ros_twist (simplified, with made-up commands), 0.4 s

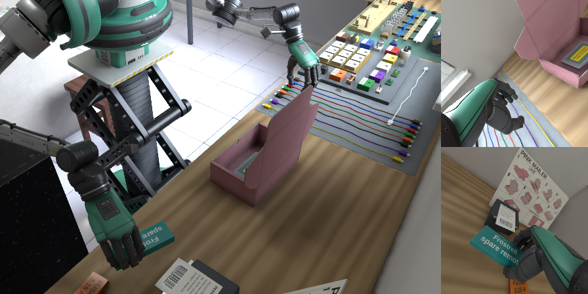R 448 -440 859, 10 -3 -99, 96 -25 11, 47, tips 15 13 125, 21 76 126, 4 75 125, -13 75 121, -27 72 109. L 462 281 903, 0 -1 -100, -97 25 0, 39, tips 15 -20 124, 21 -74 125, 4 -74 125, -13 -75 121, -28 -77 110. Base. Camera 846 -684 1535, -43 61 -67, 81 59 2

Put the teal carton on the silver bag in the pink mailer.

right_twist: {linear: {x: -0.012, y: 0.003, z: 0.060}, angular: {x: 0.00, y: 0.00, z: 0.00}}
right_gripper: {position: 0.033}
right_thumb: {thumb_x: 0.000, thumb_y: 0.000, thumb_z: 0.000}
right_index: {index_x: 0.000, index_y: 0.000, index_z: 0.000}
right_middle: {middle_x: 0.000, middle_y: 0.000, middle_z: 0.000}
right_ring: {ring_x: 0.000, ring_y: 0.000, ring_z: 0.000}
right_little: {little_x: 0.000, little_y: 0.000, little_z: 0.000}
left_twist: {linear: {x: 0.000, y: 0.000, z: 0.000}, angular: {x: 0.00, y: 0.00, z: 0.00}}
left_gripper: {position: 0.040}
left_thumb: {thumb_x: 0.000, thumb_y: 0.000, thumb_z: 0.000}
left_index: {index_x: 0.000, index_y: 0.000, index_z: 0.000}
left_middle: {middle_x: 0.000, middle_y: 0.000, middle_z: 0.000}
left_ring: {ring_x: 0.000, ring_y: 0.000, ring_z: 0.000}
left_little: {little_x: 0.000, little_y: 0.000, little_z: 0.000}
cmd_vel: {linear: {x: 0.000, y: 0.000}, angular: {z: 0.000}}
